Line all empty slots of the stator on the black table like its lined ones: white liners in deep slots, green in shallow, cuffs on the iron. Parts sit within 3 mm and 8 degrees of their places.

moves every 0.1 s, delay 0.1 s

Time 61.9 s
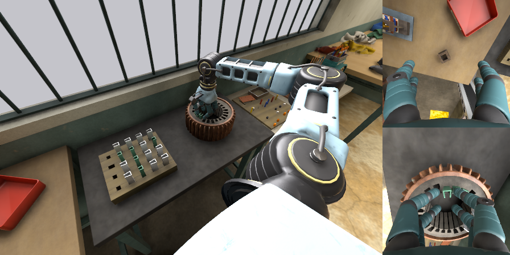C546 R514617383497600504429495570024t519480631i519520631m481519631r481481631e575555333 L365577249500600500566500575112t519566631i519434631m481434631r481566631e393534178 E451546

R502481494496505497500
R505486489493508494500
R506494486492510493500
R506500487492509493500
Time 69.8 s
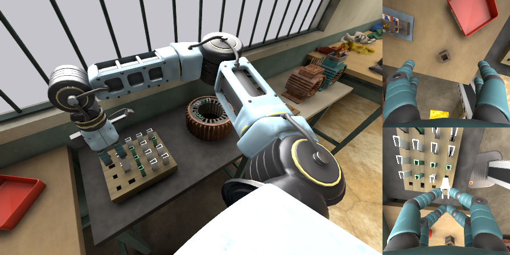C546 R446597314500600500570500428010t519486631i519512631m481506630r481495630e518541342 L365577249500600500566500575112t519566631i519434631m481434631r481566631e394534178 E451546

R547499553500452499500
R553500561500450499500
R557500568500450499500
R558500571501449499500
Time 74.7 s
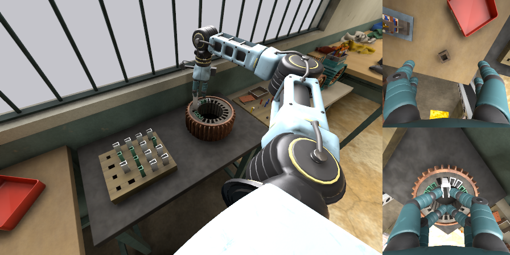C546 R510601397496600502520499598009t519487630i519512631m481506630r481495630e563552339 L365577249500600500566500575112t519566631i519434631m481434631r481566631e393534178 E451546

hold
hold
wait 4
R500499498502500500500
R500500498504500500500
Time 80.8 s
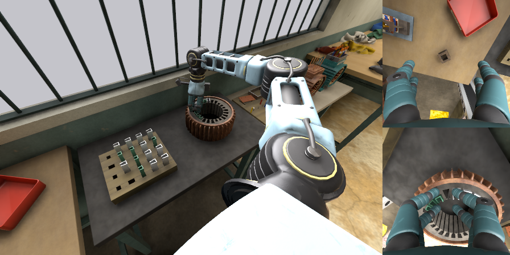C546 R505618393498600492520509598021t519480631i519518630m481519631r481481631e558554341 L365577249500600500566500575112t519566631i519434631m481434631r481566631e393533178 E451546

hold
R501500499i500504501
R501491499499501500500i500504501
R500481498499503500500
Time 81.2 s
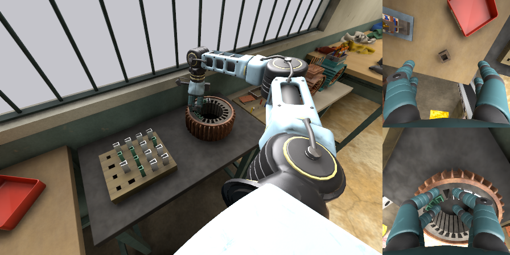C546 R505618393498600492520509598022t519480631i519519631m481519631r481481631e558554342 L365577249500600500566500575112t519566631i519434631m481434631r481566631e393533178 E451546

R495476492500509499500i500502501
R489478484501517498500i500499500
R479486472501529497500
R469492461501540497500i500498499
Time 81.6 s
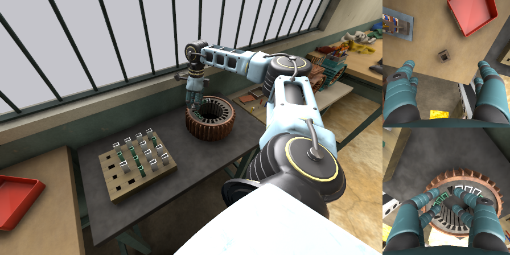C546 R503611390498600492532508594025t519480631i519521632m481519631r481481631e559553341 L365577249500600500566500575112t519566631i519434631m481434631r481566631e393533178 E451546

R458497448500548496500
R449499439500553496500
R442499433500555496500e477494507
R438499431501555497500
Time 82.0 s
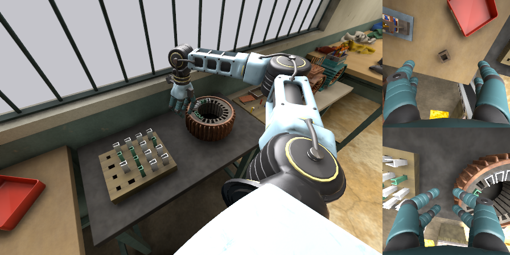C546 R489610373499600494577505564023t519480631i519519631m481519631r481481631e559553341 L365577249500600500566500575112t519566631i519434631m481434631r481566631e393533178 E451546

R436499431501555497500
R436500431501556498500
R435500432501556498500e442491506
R436500434501556499500e435490502
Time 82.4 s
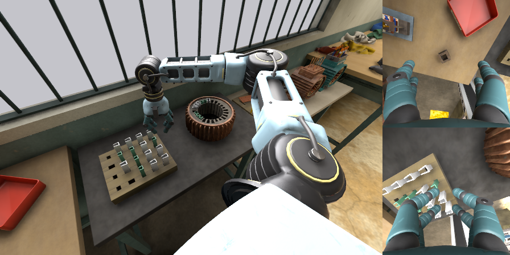C546 R468610351500600497600500505023t519480631i519519631m481519631r481481631e547551344 L365578249500600500566500575112t519566631i519434631m481434631r481566631e393533178 E451546

R437499438501556499500e432491497
R441499443502555499500
R449501451502551500500
R458503460501545500500
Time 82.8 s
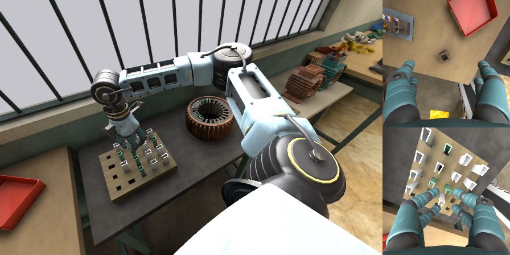C546 R447610331501600499583499445023t519480631i519519631m481519631r481481631e525547344 L365577249500600500566500575112t519566631i519434631m481434631r481566631e394533178 E451546

R470511472501534501500
R481519482500524501500
R490529491500513501500
R497534496
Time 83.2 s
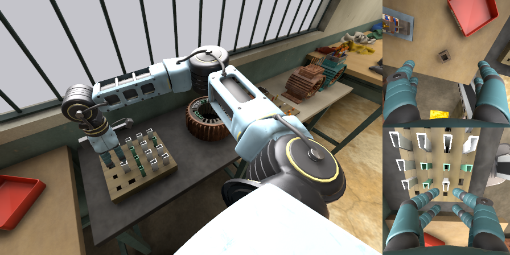C546 R437614322501600500556500417023t519480631i519519631m481519631r481481631e511548341 L366577249500600500566500575112t519566631i519434631m481434631r481566631e394533178 E451546

R500531499
R501523499
R501513500
hold
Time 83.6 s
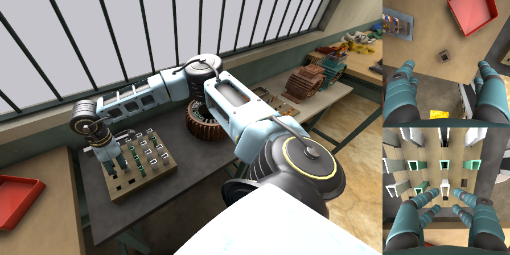C546 R437624321500600500554500416023t519480631i519519631m481519631r481481631e509552340 L365577249500600500566500575112t519566631i519434631m481434631r481566631e394533178 E451546

hold
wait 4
R502499500
hold
hold
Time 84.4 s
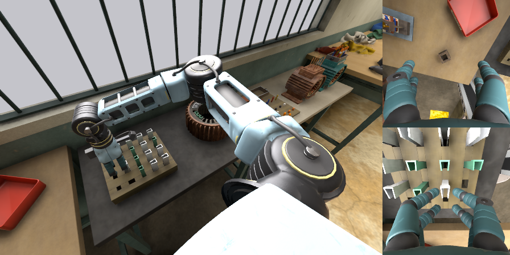C546 R437625321500600500554500416023t519480631i519519631m481519631r481481631e509553340 L365577249500600500566500575112t519566631i519434631m481434631r481566631e394533178 E451546

R501500500
R501500500
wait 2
Rt500505500i500495500m500495500r500504500
hold
Rt500506500i500495500
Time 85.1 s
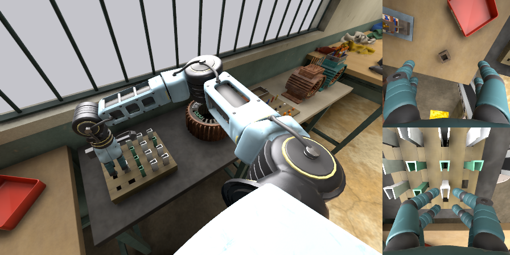C546 R437625321500600500554500416021t519481631i519519631m481519631r481481631e509553340 L365577249500600500566500575112t519566631i519434631m481434631r481566631e394533178 E451546

Rt500506500i500495500m500495500r500504500
Rt500503500i500495500m500495500r500504500
Rt500500499i500500499m500495500r500504500
Ri500500499m500495500r500504500
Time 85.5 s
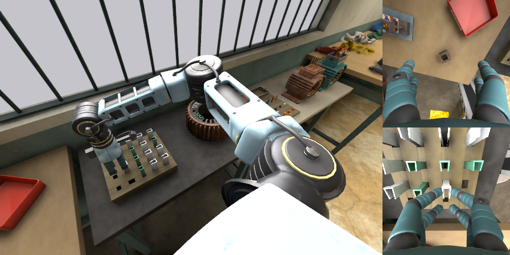C546 R437625321500600500554500416012t519486632i519515632m481513631r481486631e509553340 L365577249500600500566500575112t519566631i519434631m481434631r481566631e394533178 E451546

Rm500495500r500504500
Rm500495500r500504500
Rm500496500r500504500
Rr500504500
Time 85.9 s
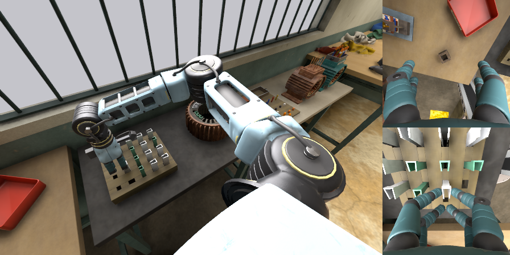C546 R437625321500600500554500416014t519486631i519516631m481507631r481491631e509553340 L365577249500600500566500575112t519566631i519434631m481434631r481566631e394533178 E451546

Rr500504500
Rt500502500i500496499m500496498r500503499
Rt500506498i500490497m500490495r500508496
Rt500509496i500485494m500485492r500513493
Rt500508497i500488495m500487494r500511494
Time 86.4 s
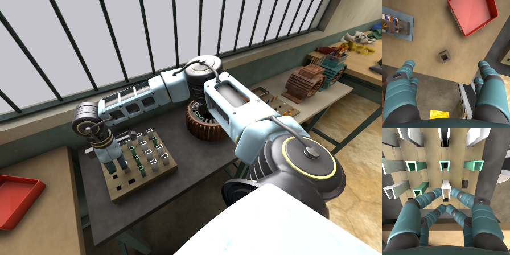C546 R437625321500600500554500416012t519486631i519514631m481505631r481493631e509553340 L365577249500600500566500575112t519566631i519434631m481434631r481566631e394533178 E451546

R501494500i500488495m500487494r500512494
R501485500
R501468500t500508497
R501450499i500487495m500486493
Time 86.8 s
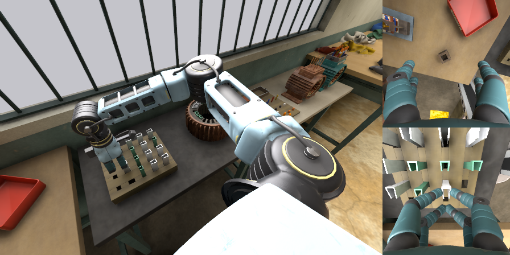C546 R437623321500600500554500416010t519487630i519513631m481505631r481493630e510552340 L365577249500600500566500575112t519566631i519434631m481434631r481566631e394533178 E451546

R503438500500497500500r500513494
R504434500500491500500t500509497
R510445504500482499500
R516463509500472499500e516486503
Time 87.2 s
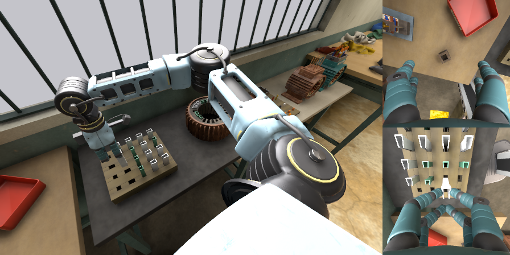C546 R437605322499600500557500418010t519487630i519513631m481504631r481493631e512545340 L366577249500600500566500575112t519566631i519434631m481434631r481566631e394533178 E451546

R527481518500462499500e525495507
R536491528500453500500e538500510
R547497538500448500500
R555499547500445500500
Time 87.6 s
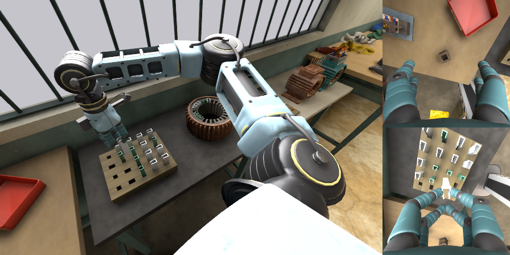C546 R444596327500600500584500445010t519487631i519514631m481504631r481493631e520542342 L366578249500600500566500575112t519566631i519434631m481434631r481566631e394533178 E451546

R561500553500445499500
R564500557500444499500
R565500560501444499500
R565500562501444499500
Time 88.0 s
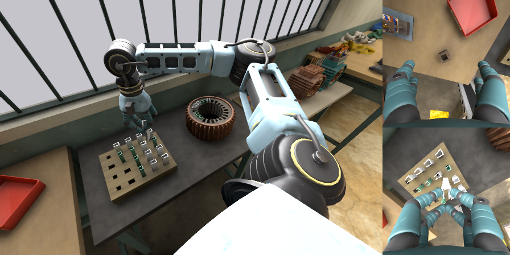C546 R463595343500600500600501506010t519487631i519514631m481504631r481493631e540546345 L365577249500600500566500575112t519566631i519434631m481434631r481566631e393533178 E451546

R564500563501444499500
R564500564501444498500
R562500565501444499500
R559500564502444499500
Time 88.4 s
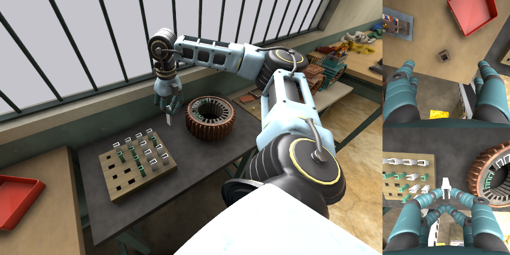C546 R484595364500600500576500565010t519487631i519514631m481504631r481493631e557550342 L365577249500600500566500575112t519566631i519434631m481434631r481566631e393533178 E451546

R553500559502447499500
R545500552502451499500
R535502541502459499500e501498499
R525505530502469499500
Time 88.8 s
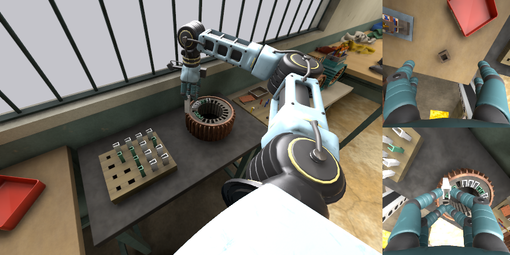C546 R502596385500600501524499597010t519487631i519514631m481504631r481493631e563551339 L365577249500600500566500575112t519566631i519434631m481434631r481566631e393533178 E451546

R516507519502480500500
R508508510501489500500
R503507504
R501504500
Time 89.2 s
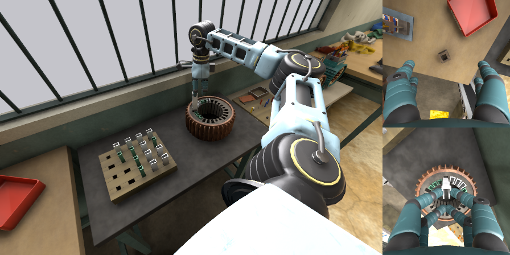C546 R509598393499600502495498600010t519487631i519514631m481504631r481493631e564551339 L365577249500600500566500575112t519566631i519434631m481434631r481566631e393533178 E451546

hold
hold
hold
hold
hold
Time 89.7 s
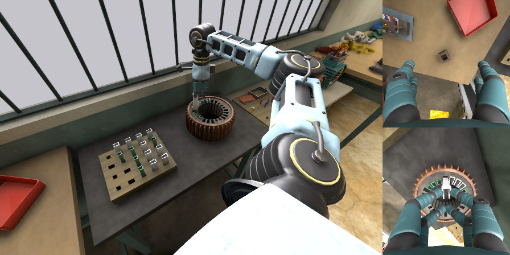C546 R509599393500600502494498600010t519487631i519514631m481504631r481493631e564551339 L365577249500600500566500575112t519566631i519434631m481434631r481566631e393533178 E451546

R499499498
hold
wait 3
R501502498501500500500
R501504498
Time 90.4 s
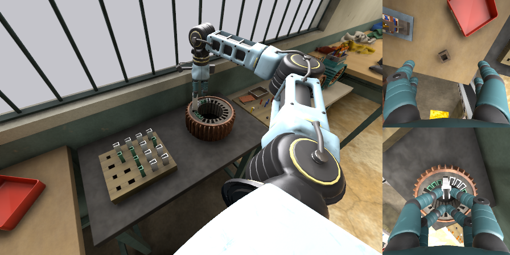C546 R508599393500600502494498600010t519487631i519514631m481504631r481493631e564551339 L365577249500600500566500575112t519566631i519434631m481434631r481566631e393533178 E451546

R501506498
R500505498501500500500
R500505498
R500505498
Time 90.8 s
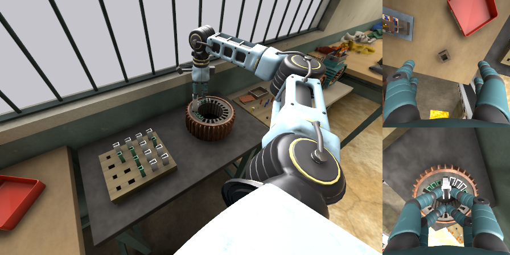C546 R508601393500600503494497600010t519487631i519514631m481504631r481493631e564552339 L365577249500600500566500575112t519566631i519434631m481434631r481566631e393533178 E451546

R501505499
R501505499
hold
hold
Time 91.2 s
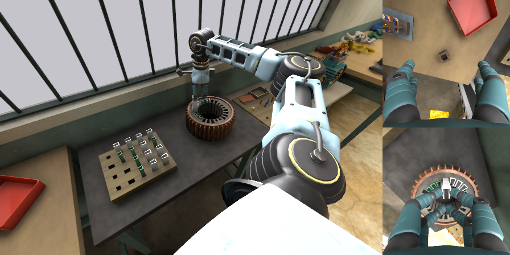C546 R508603393500600503494497600010t519487630i519514631m481504631r481493631e565552339 L365577249500600500566500575112t519566631i519434631m481434631r481566631e393533178 E451546

R500501499
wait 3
R501501499
R501503499
hold
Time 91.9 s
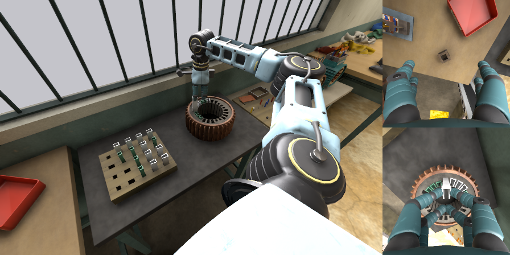C546 R508603393499600503494497600010t519487630i519514631m481504631r481493631e565552339 L365577249500600500566500575112t519566631i519434631m481434631r481566631e393533178 E451546

hold
hold
R501497499
R501493499
R501490499
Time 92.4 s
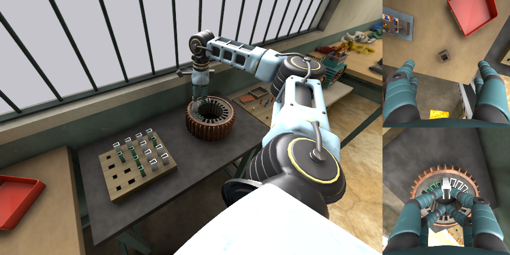C546 R508604393499600503494497600010t519487630i519514631m481504631r481493631e565552339 L365577249500600500566500575112t519566631i519434631m481434631r481566631e393533178 E451546

R500488499
R500489498
hold
hold
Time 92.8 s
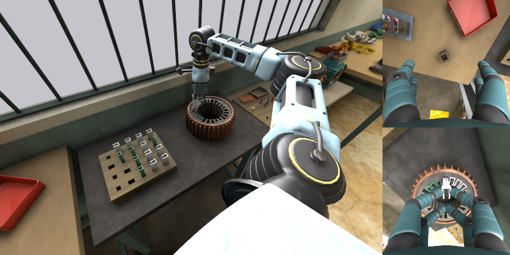C546 R509600393500600504494496600010t519487631i519514631m481504631r481493631e565552339 L365577249500600500566500575112t519566631i519434631m481434631r481566631e393533178 E451546

hold
hold
hold
hold
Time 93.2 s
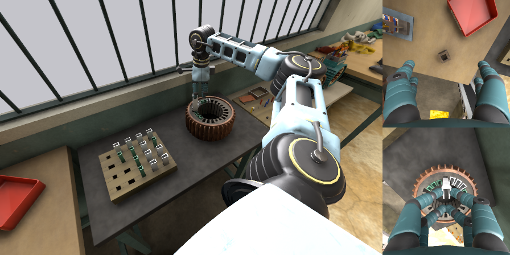C546 R509600393500600503494497600010t519487631i519514631m481504631r481493631e565552339 L365577249500600500566500575112t519566631i519434631m481434631r481566631e393533178 E451546

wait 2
R500502499
R500503499
R500504498
R500504498
R500504499
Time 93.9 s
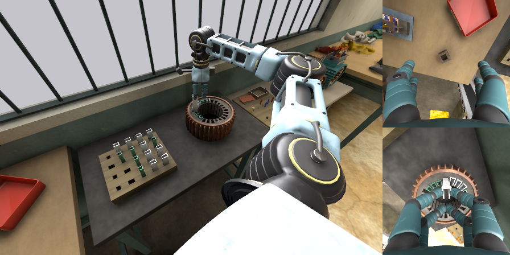C546 R508601393500600503494497600010t519487631i519514631m481504631r481493631e565552339 L365577249500600500566500575112t519566631i519434631m481434631r481566631e393533178 E451546

R501504499
R501505499
R501505499
R500504499
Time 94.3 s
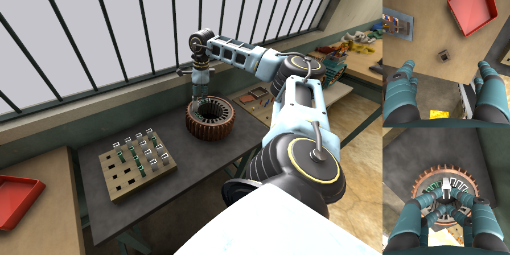C546 R509603393500600503494497600010t519487631i519514631m481504631r481493631e565552339 L365577249500600500566500575112t519566631i519434631m481434631r481566631e393533178 E451546

hold
hold
hold
R501498499
R501495499
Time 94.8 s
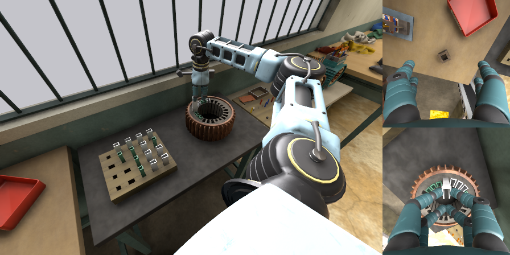C546 R508604393499600504494496600010t519488631i519514631m481504631r481493631e565552339 L365577249500600500566500575112t519566631i519434631m481434631r481566631e393533178 E451546

R501492499
R500490499
R500491498
hold
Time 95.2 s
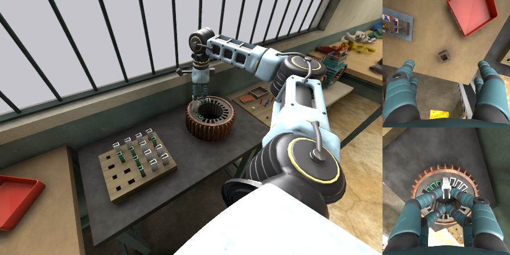C546 R508602393500600503494497600010t519487631i519514631m481504631r481493631e565552338 L365577249500600500566500575112t519566631i519434631m481434631r481566631e393533178 E451546

hold
hold
hold
hold
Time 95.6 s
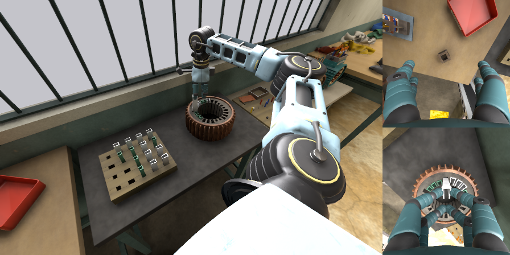C546 R508601393500600503494497600010t519487631i519514631m481504631r481493631e565552339 L365577249500600500566500575112t519566631i519434631m481434631r481566631e393533178 E451546

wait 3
R500501499
R500502499
R500502499
R501502499
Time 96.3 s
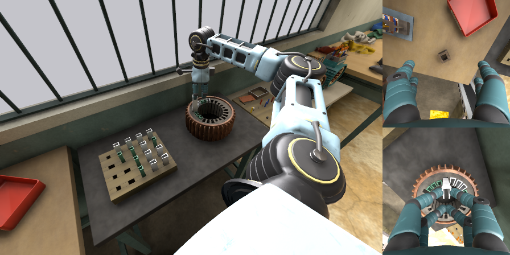C546 R508601393500600503494497600010t519487631i519514631m481504631r481493631e565552339 L365577249500600500566500575112t519566631i519434631m481434631r481566631e393533178 E451546

R501502499
R501504499
R500505499
R500506499
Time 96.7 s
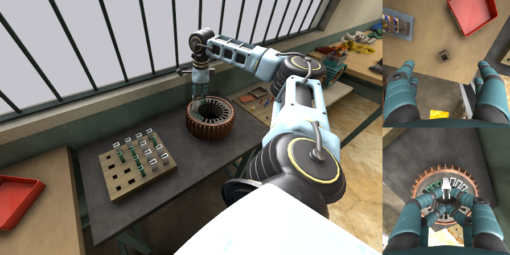C546 R509602393500600503494497600010t519487631i519514631m481504631r481493631e565552339 L365577249500600500566500575112t519566631i519434631m481434631r481566631e393533178 E451546

hold
hold
Ri500486494
hold
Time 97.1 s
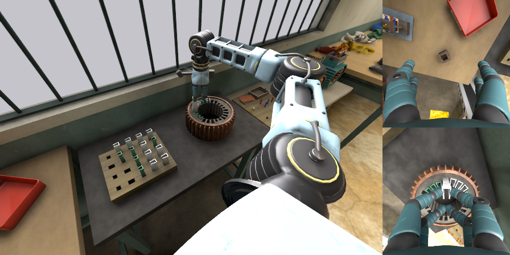C546 R508604393499600504494496600010t519488631i519514631m481504631r481493631e565552339 L365577249500600500566500575112t519566631i519434631m481434631r481566631e393533178 E451546

hold
R501502499
R501503499
hold
R501503499
hold
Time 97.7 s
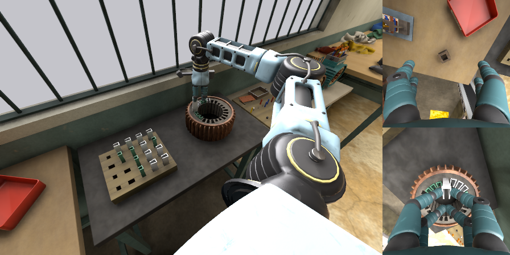C546 R508604393499600504494496600010t519488631i519514631m481504631r481493631e565553339 L365577249500600500566500575112t519566631i519434631m481434631r481566631e393533178 E451546

hold
hold
R501504499
R501508499
R500516499
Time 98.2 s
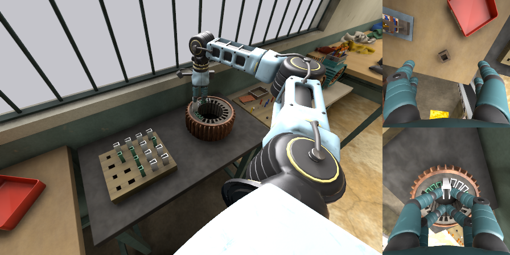C546 R508605393499600503494496600010t519488631i519514631m481504631r481493631e565553339 L365577249500600500566500575112t519566631i519434631m481434631r481566631e393533178 E451546

R500523499
R501528499
R501529499
R501524499
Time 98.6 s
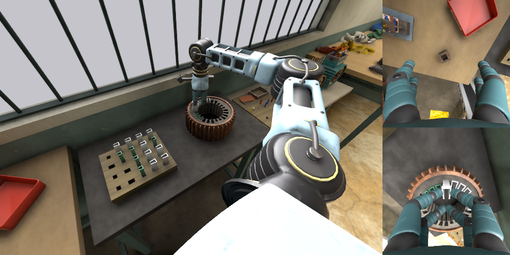C546 R508611393499600503494497600010t519488630i519514631m481504631r481493631e565554339 L365577249500600500566500575112t519566631i519434631m481434631r481566631e393533178 E451546

R501518499
hold
R501506499
hold
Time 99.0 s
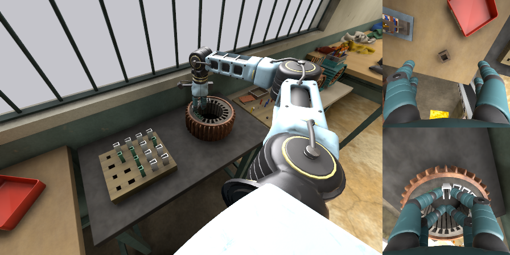C546 R508617393499600503494497600010t519488630i519514631m481504631r481493631e565555339 L365577249500600500566500575112t519566631i519434631m481434631r481566631e393533178 E451546

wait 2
Rt500506498i500489496m500489495r500510495
Rt500502500i500496499m500496499r500503499
Rt500499500i500501500m500501500r500499500
Rt500497500i500503500m500503500r500497500
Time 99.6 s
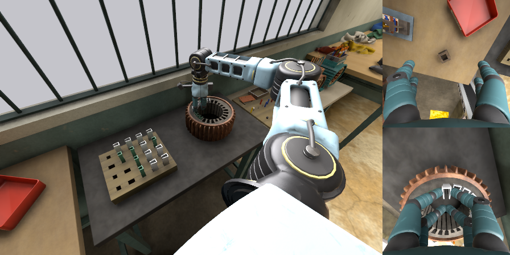C546 R508617393499600504494496600011t519487631i519515631m481505631r481492631e565555339 L365577249500600500566500575112t519566631i519434631m481434631r481566631e393533178 E451546

Rt500495500i500505500m500505500r500495500
Rt500492500i500508500m500513500r500490500
Rt500495500i500504500
Rt500499500i500501500r500493500
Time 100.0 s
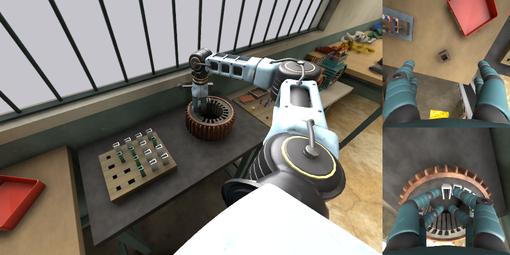C546 R509618393500600503494497600024t519481631i519521631m481513631r481486631e565555339 L365577249500600500566500575112t519566631i519434631m481434631r481566631e393533178 E451546

R500497499t500501500i500498500
R500489499
R500481498499500500500m500501500
R498481494496500500500
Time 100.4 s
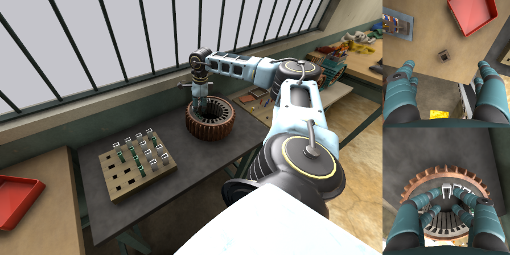C546 R508616393500600503494497600023t519481631i519520631m481519631r481481631e565555339 L365577249500600500566500575112t519566631i519434631m481434631r481566631e393533178 E451546

R496487489492500499500
R494494487490500499500
R494500488491500499500
R496507492
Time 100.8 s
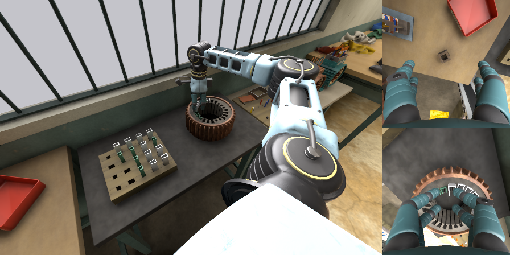C546 R507612390500600495494505600023t519481631i519519631m481519631r481481631e563554339 L365577249500600500566500575112t519566631i519434631m481434631r481566631e393533178 E451546

R499514495497500500500
R500516497
R501515498
R501512499i500501501
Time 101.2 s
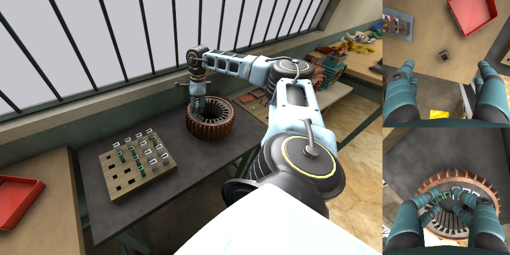C546 R506616388500600491494509599022t519481631i519519631m481519631r481481631e562555340 L365577249500600500566500575112t519566631i519434631m481434631r481566631e393533178 E451546

hold
Ri500501501
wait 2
R500491499i500502501e498495501 Le500500501
R500481498500502499500
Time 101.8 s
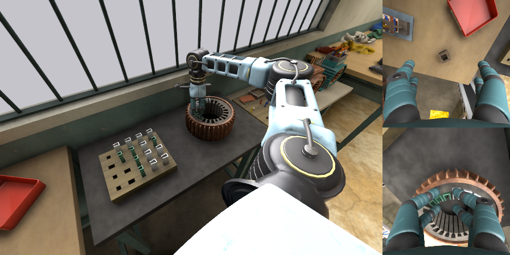C546 R506618388500600491494509599022t519481631i519519631m481519631r481481631e562555340 L365577249500600500566500575112t519566631i519434631m481434631r481566631e393533178 E451546

R496476494500508499500
R491478488500516498500i500500499
R482486480501527498500i500499500
R473493473501537497500
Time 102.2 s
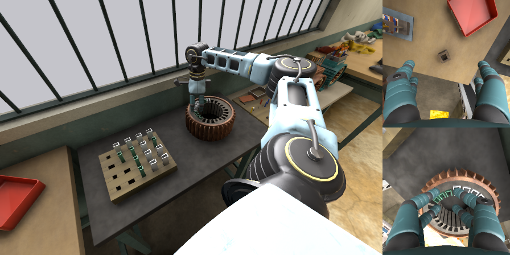C546 R505612387501600491502509600023t519481631i519520631m481519631r481481631e562553340 L365577249500600500566500575112t519566631i519434631m481434631r481566631e393533178 E451546

R463497464502546497500
R454499457502552496500
R446499452502555497500
R440499449502556497500e466495510
